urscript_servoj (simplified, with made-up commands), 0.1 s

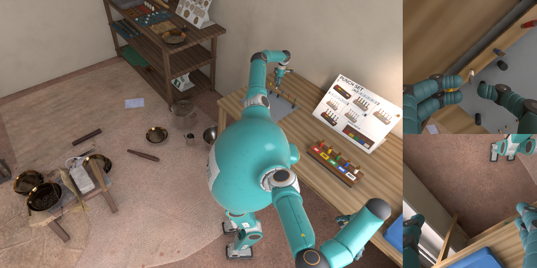R joints 121 120 -97 131 -71 93 124, 277 -403 239, 0 0 -100, 0 100 0, 126, tips 0 -75 146, 12 74 147, -12 74 147. L joints 60 101 -82 58 -61 66 -136, 328 741 79, 1 5 -100, -22 -97 -5, 17, tips 0 18 130, 12 -17 130, -12 -16 130. Torso joints 471. Base. Camera -325 -768 1306, 5 66 -75, 100 -8 0
right: servoj([2.1071, 2.0996, -1.6924, 2.2946, -1.2335, 1.6212, 2.1729])
right: rq_move(0)
right: set_thumb([0.000, -0.075, 0.146])
right: set_index([0.012, 0.074, 0.147])
right: set_middle([-0.012, 0.074, 0.147])
left: servoj([1.0429, 1.7633, -1.4333, 1.0149, -1.0594, 1.1600, -2.3689])
left: rq_move(220)
left: set_thumb([0.000, 0.018, 0.130])
left: set_index([0.012, -0.017, 0.130])
left: set_middle([-0.012, -0.016, 0.130])
set_torso([0.471])
set_base([0.000, 0.000, 0.0000])

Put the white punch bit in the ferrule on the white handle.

left: servoj([1.0088, 1.7424, -1.4408, 1.0087, -1.0400, 1.1202, -2.3767])
